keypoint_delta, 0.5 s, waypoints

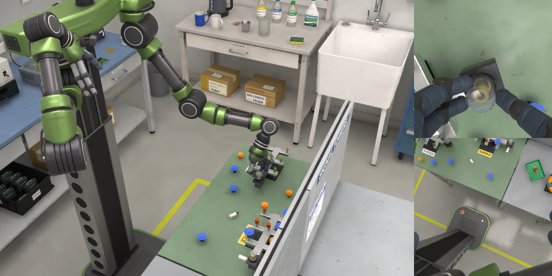R -369 680 1213, 39 92 5, 1 5 -100, 126, tips 0 -75 146, 12 74 147, -12 74 147. L 185 1328 1478, 5 100 2, -80 5 -60, 23, tips 0 20 145, 12 -19 146, -12 -21 146. Base. Camera 2285, -2 61 80, 100 3 0

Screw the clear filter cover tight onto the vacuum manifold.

R500500500500500500500500500 L512504476523505517438485576t500508501i500492500m500495501 B500500500
